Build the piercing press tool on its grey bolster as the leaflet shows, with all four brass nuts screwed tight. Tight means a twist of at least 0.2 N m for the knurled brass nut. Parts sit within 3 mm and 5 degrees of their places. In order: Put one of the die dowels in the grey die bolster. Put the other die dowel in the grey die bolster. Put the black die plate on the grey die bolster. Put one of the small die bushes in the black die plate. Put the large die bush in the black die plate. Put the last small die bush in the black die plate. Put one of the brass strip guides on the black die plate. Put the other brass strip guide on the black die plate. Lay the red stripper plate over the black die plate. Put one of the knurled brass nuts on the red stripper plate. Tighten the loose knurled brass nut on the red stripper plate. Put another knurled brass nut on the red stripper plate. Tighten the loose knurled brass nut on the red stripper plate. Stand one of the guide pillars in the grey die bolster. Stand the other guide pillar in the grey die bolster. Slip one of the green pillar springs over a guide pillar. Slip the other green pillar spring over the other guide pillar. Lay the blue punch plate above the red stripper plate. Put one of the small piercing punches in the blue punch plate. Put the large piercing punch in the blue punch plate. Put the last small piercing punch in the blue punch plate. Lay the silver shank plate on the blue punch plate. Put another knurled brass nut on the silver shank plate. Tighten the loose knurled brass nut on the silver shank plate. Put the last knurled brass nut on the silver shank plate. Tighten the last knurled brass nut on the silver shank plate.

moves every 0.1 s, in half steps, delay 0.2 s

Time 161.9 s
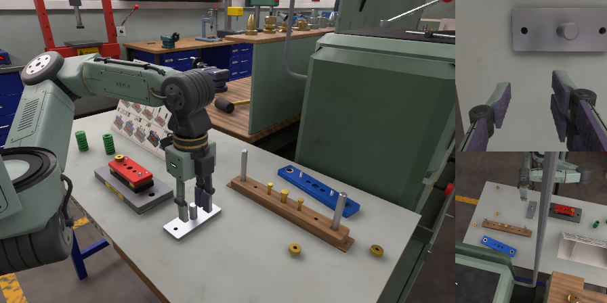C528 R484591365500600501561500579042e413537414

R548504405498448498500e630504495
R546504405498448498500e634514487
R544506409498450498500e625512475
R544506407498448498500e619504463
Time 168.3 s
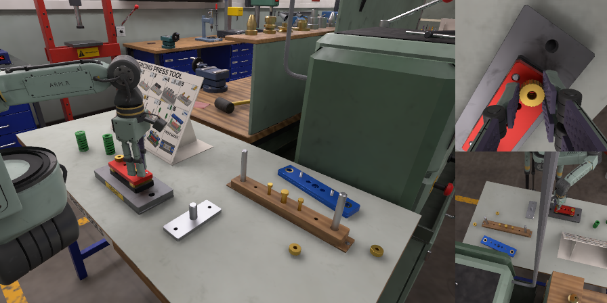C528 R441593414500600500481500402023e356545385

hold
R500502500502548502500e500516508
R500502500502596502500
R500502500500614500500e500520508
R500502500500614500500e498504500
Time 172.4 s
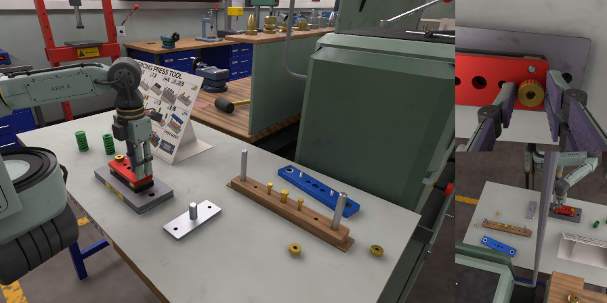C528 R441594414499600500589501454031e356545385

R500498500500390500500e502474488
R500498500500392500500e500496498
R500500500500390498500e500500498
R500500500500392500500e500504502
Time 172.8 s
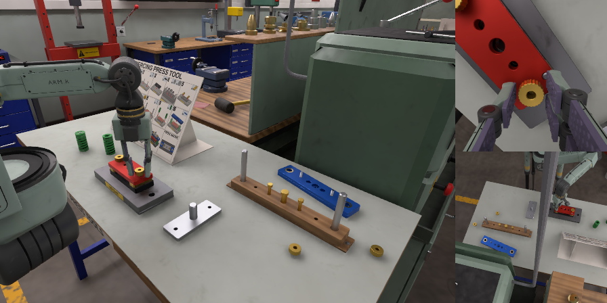C528 R441594414500600500594500535031e356539383

R500500500500392500500e500500500
R500500500500392500500e498502500
R500500500500390500500e500502502
R500500500500390500500e500498500
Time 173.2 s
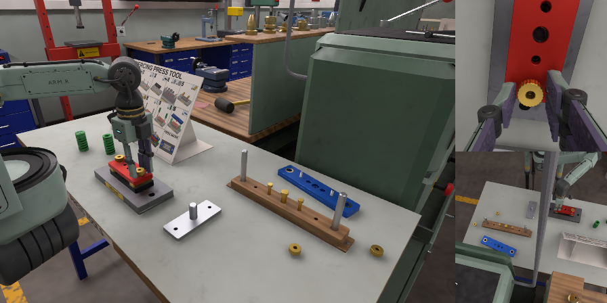C528 R441594414500600500538500593031e356539382

R500500500500392500500e500502502
R500500500500392500500e500498498
R502500500500390500500e500502502
R500500500500392500500e500504502
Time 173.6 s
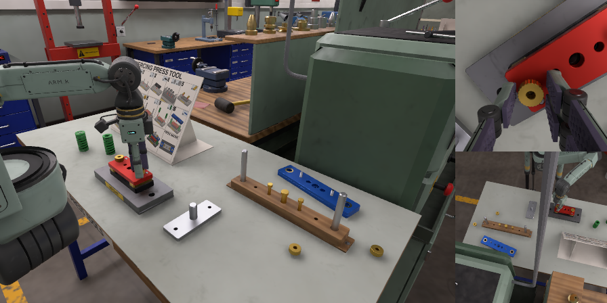C528 R441594414500600500457500590031e356539382

R500500500500392498500e498500498
R500500500500390500500e496504500
R500500500500392500500e502494498
R500500500500388500500e500496498
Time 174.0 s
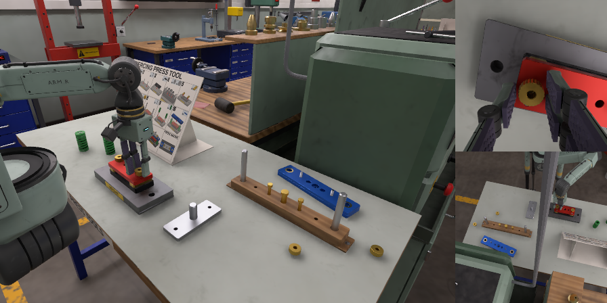C528 R441594414500600500405500531031e356540383

R500500500500390500500e500492496
R500500500500390500500e498502500
R500500500500390500500e498502500
R500500500500392500500e500496498
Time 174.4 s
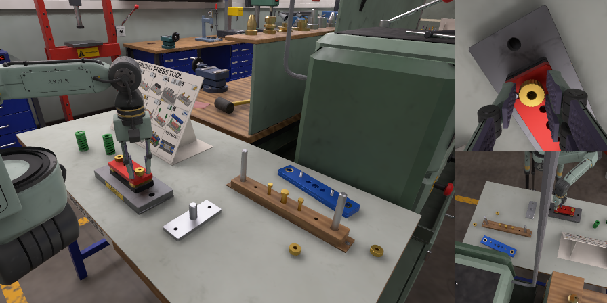C528 R441594414500600500414500449031e356539382

R500500500500392500500e500492496
R500500500500390500500e498492494
R500500500500414500500
R500500500500460500500
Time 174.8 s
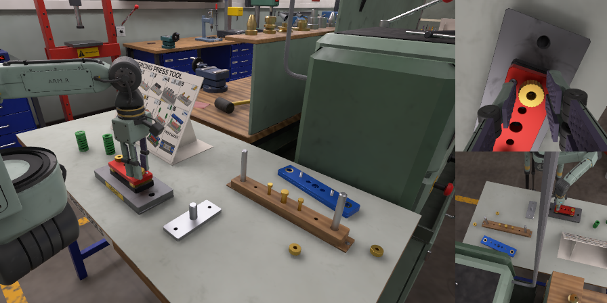C528 R441594414500600500478500402031e357537382

hold
hold
R500500500500500500469
hold
hold
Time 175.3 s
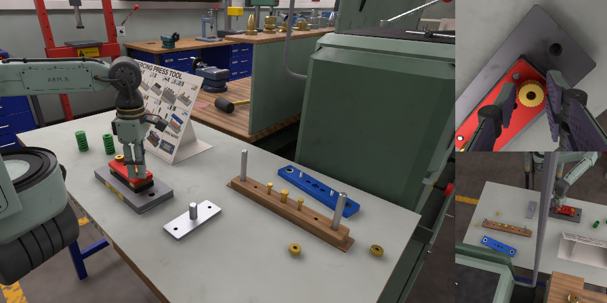C528 R441594414500600500496500400031e357535381

hold
hold
hold
R500500500500508500500
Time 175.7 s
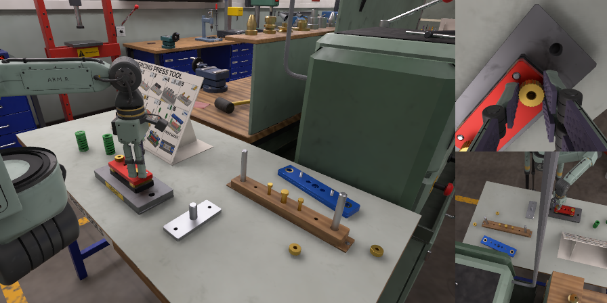C528 R441594414500600500496500400024e357535381

R500500500500546500500
R500500500500586500500
R500500500500606500500
R500500500500610500500e499552524
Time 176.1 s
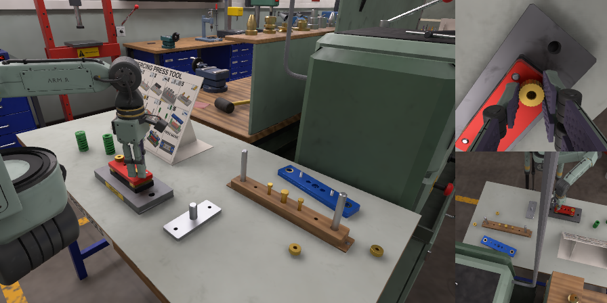C528 R441594414500600500473500404023e356541383

R500500500500610500500e500540518
R500500500500610500500e500514506
R500500500500610500500e500496498
R500500500500608500500e500500500
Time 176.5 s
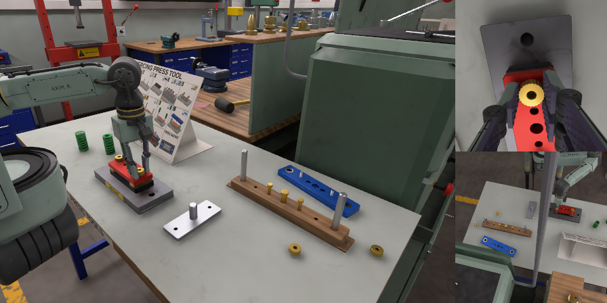C528 R441594414500600501411500455023e356549387

R500500500500610500500e500502500
R500500500500608500500e502504502
R500500500500608500500e502494498
R500500500500608500500e502502502
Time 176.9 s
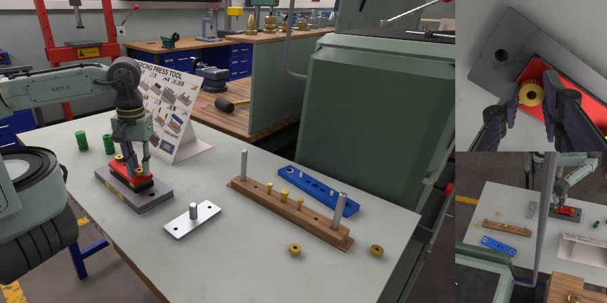C528 R441594414500600500406500535023e356549387

R500500500500610500500e500500500
R500500500500612500500e502502502
R500500500500610500500e502496500
R500500500500610500500e502502502
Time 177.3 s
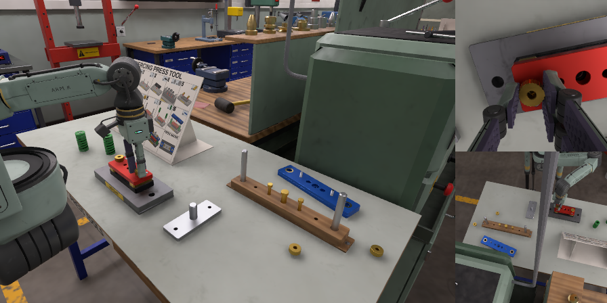C528 R441594414500600500462500592023e356549387

R500500500500608500500e500500500
R500500502500610500500e500494498
R500500502502610500500e500500500
R500500502502608500500e500502500
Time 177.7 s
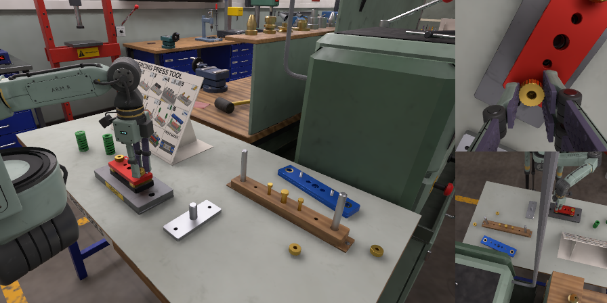C528 R441594414500600500543500590023e356549387

R502500502500610500500e502504504
R502500500500610500500e500494498
R502500500500608500500e500502502
R502500500500608500500e500498500
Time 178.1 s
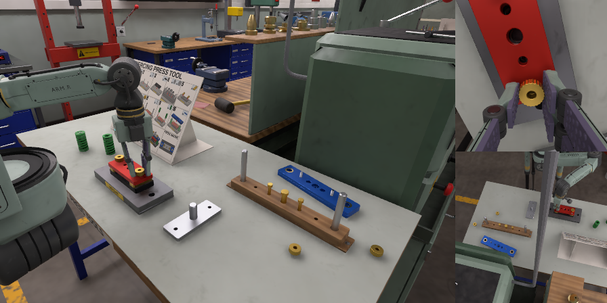C528 R441594414500600500596500529023e356549387

R502500500500610500500e500508504
R502500500500612500500e498502500
R502500500500610500500e500508504
R502500500500602500500
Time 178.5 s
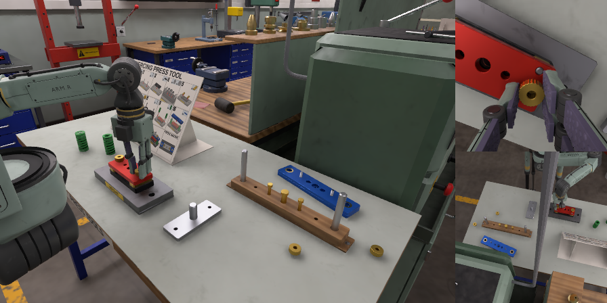C528 R441594414500600500587500450023e356550387

R502500500500564500500e502526512
hold
hold
hold
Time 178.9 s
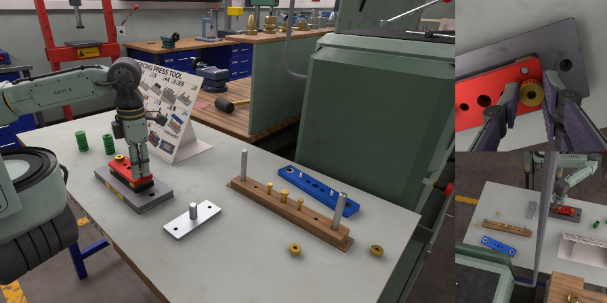C528 R441594414500600500544501410023e356553389

R502500500500500498510
R502500500500500498507
hold
hold
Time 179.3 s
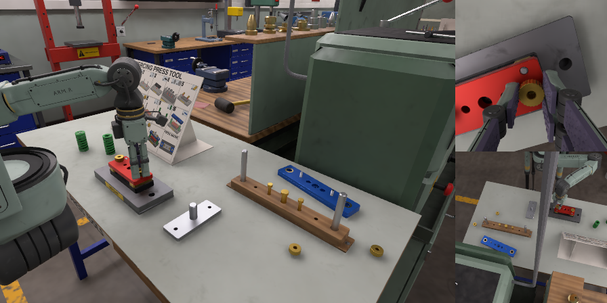C528 R441594414500600500543500410028e356554389

R500500500500474500500
R500500500500430500500e498468486
R498500500500402500500e497452478
R498500500500394500500e497450476
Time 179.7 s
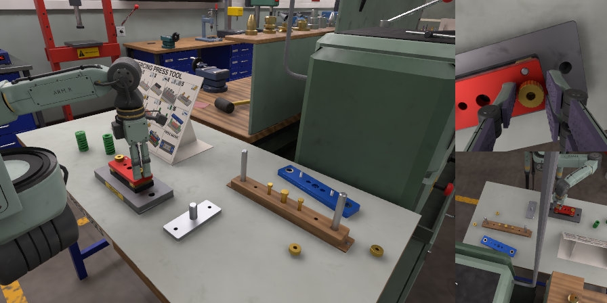C528 R441594414500600500565500424031e356551388

R500500500500390500500e501446476
R500500498500390500500
R500498500500392498500e500480488
R500500500500392498500e498498496
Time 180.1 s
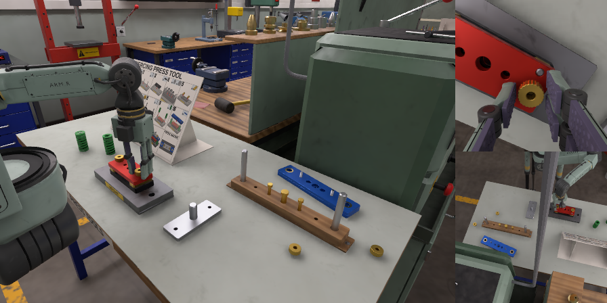C528 R441594414499600500600501495031e356539383

R500500500500390500500e500498498
R500500500500390500500e500504502
R500500500500392500500e500498500
R500500500500390500500e500502502
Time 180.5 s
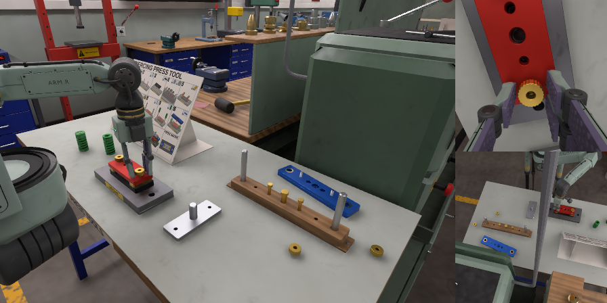C528 R441594414500600500572500569031e356539383

R500500500500392500500e500504502
R500500500500390500500e500500500
R500500500500390500500e500502502
R500500500500390500500e498498498
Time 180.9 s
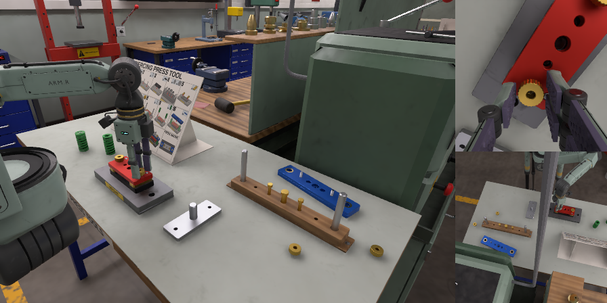C528 R441594414500600500498500600031e356539383

R500500500500392500500e498502500
R500500500500392500500e498502500
R502500500500392498500e500500498
R500500500500390500500e498504502
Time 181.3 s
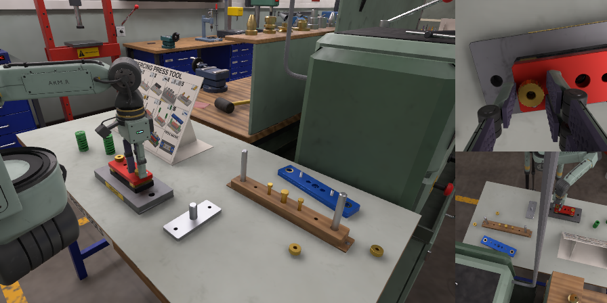C528 R441594414500600500425500566031e356539383

R500500500500390500500e500498500
R500500500500390500500e500502502
R500500500500390500500
R500500500500390500500e500496498
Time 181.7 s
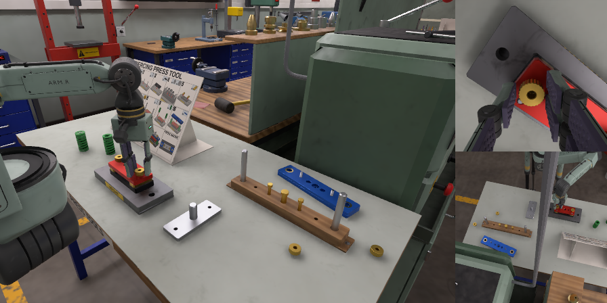C528 R441594414500600500401500489031e356539383

R500500500500390500500e498504500
R500500500500390500500e496502498
R500500500500392500500e500492496
R500500500500392500500e500492496
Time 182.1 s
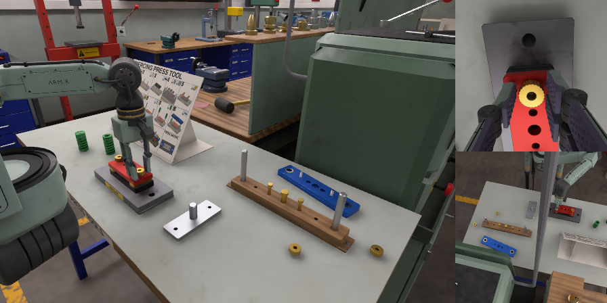C528 R441594414500600500441500419031e356538382

R500500500500416500500
R500500500500458500500
hold
R500500500
